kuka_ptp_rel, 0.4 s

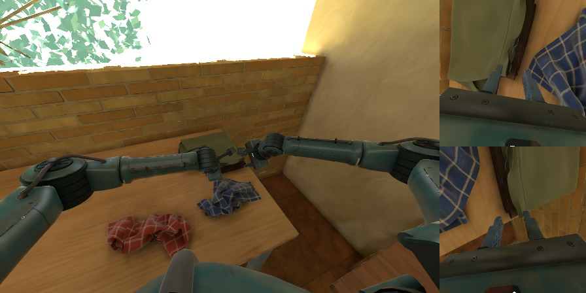R joints 76 55 -94 102 54 -48 -40, 562 -235 81, 56 16 -81, 80 14 58, 40. L joints 78 6 -98 85 42 -63 6, 545 -89 83, 59 -22 -78, -81 -12 -57, 39. Torso joints 395. Base. Head -12 38. Camera 114 -18 535, 77 -16 -61, -21 -98 0

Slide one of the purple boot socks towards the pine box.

R: PTP_REL {A1 2.48, A2 4.09, A3 0.67, A4 3.49, A5 5.29, A6 -2.80, A7 -3.47}
L: PTP_REL {A1 2.22, A2 4.15, A3 1.33, A4 5.17, A5 4.29, A6 -4.09, A7 -1.35}
